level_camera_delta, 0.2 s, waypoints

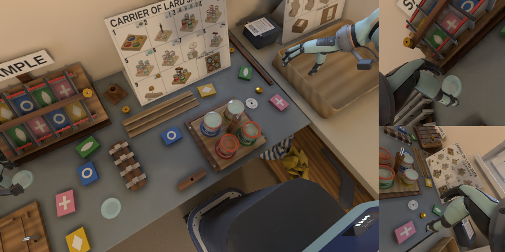R 356 445 405, 0 100 0, -91 0 41, 68, tips 13 -1 104, 18 79 106, 3 80 105. L -477 614 96, -1 100 0, 55 0 -83, 72, tips 13 3 105, 18 -82 105, 4 -82 106. Base. Camera 656, 5 91 41, 100 -6 0

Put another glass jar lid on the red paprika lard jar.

R499500500500500500501t500501500i500500500m500500500 L502500501500501500500m500500500 B501500500
